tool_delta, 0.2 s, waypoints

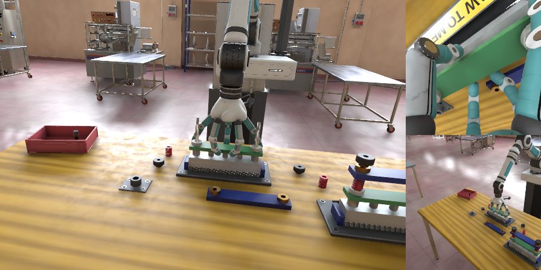R 81 325 735, 0 100 0, -13 0 -99, 53, tips 0 -35 146, 97 -32 141, 20 27 146, -19 28 147, -96 -32 141. Camera 411, 2 37 93, 100 -4 0

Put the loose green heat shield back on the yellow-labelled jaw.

R499500470500500500504t500499500i514496491m502502500r498501500l486496490
